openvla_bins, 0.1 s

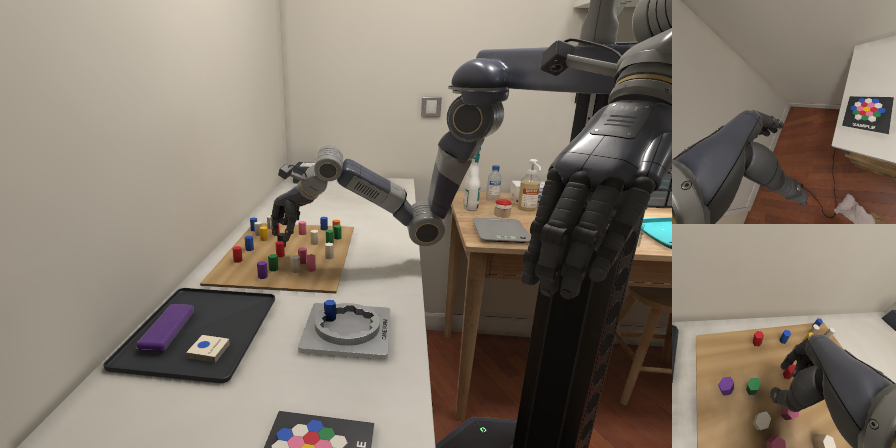R -144 25 1173, -21 97 16, -64 -26 72, 19, tips 15 23 125, 15 71 125, 7 43 74, -10 40 66, -21 39 59. L 215 29 408, 1 94 35, 79 -22 58, 96, tips 15 12 123, 21 -106 124, 4 -106 125, -13 -107 122, -28 -104 102. Base. Camera 522, -1 -94 -34

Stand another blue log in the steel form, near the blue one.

123 125 138 126 139 135 50 128 128 128 128 128 128 128 128 128 128 128 128 128 128 128 128 128 128 128 128 128 255 128 128 128 128 128 128 128 128 128 128 128 128 128 128 128 128 128 128
